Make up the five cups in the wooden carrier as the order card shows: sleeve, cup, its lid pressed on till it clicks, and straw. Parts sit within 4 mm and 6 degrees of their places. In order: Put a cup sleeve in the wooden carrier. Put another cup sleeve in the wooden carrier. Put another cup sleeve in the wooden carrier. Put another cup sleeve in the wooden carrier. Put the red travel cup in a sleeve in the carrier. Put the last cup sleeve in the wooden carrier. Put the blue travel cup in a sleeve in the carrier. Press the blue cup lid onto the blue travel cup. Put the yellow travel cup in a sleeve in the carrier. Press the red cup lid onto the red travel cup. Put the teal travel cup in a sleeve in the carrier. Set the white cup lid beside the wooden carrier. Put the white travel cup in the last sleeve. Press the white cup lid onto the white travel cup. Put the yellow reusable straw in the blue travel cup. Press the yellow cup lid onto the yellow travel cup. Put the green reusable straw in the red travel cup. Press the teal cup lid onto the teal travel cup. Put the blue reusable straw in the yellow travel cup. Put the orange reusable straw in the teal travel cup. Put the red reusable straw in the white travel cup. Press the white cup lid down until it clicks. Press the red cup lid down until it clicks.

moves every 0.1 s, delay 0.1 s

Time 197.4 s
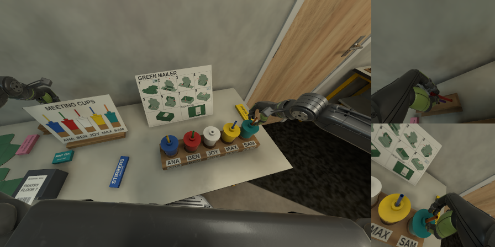C554 R583612340498600500485499599024t515527625i524566626m507566625r490542562l478539558e634558255 L340613360499600500546500411000t515463624i523449625m506446625r490460563l479460557e374555267 E503554

Rr499500502 Ll500499498
Rl501500501
R501497499r500500502 L501496499r500499498l500499498
R501489499r500499501 L501485499
R501479500 L502473499
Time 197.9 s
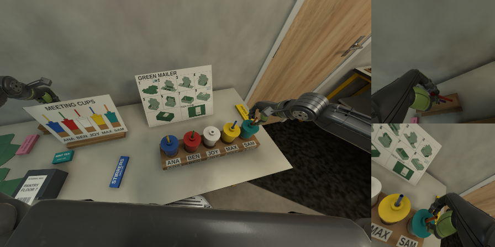C554 R583611340498600500485499599024t515528625i524566626m507566625r490541565l479539560e634558255 L340610360499600500546500411000t515463624i523450625m506446626r490459559l478459554e374554266 E503554

R501471499r500499501 L503467499
R501468499500499499500t500495500i500505500m500505500 L506466500500501500500
R500472499t500483500i500517500m500517500 L519470502500503500500
R500480499499500499500t500477500i500523500m500522500 L532475505500504500500
R501489499 L544480507500505500500
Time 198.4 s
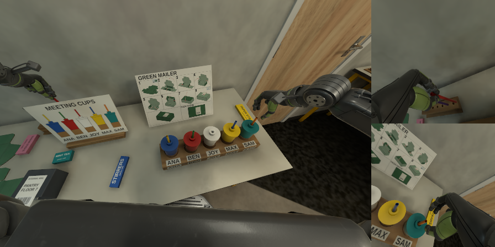C554 R583596340500600500484500599052t515514625i524581626m507581625r490540566l479539560e635555256 L348595362499600500543500410000t515463624i523450625m506446626r490459559l478459553e373551266 E503554

Re500501502 L550482509500507501500e501494503
Re500498501 L553483508500507501500
L554484507501507500500
L554487507501507499500
L554488507500507499500
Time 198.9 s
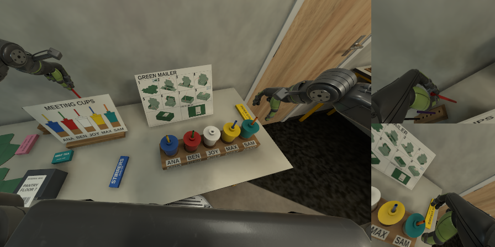C554 R583595340500600500484500599071t515504625i524590626m507589625r490540566l479539560e634554256 L376586367498600501531502405000t515463624i523450625m506446626r490459559l478459553e374548268 E503554

L554488506500507500500
L554489505500507500500
L554489503500508500500e509495517
R500499499 L554490502501508500500e509494517
L554491501501507499500
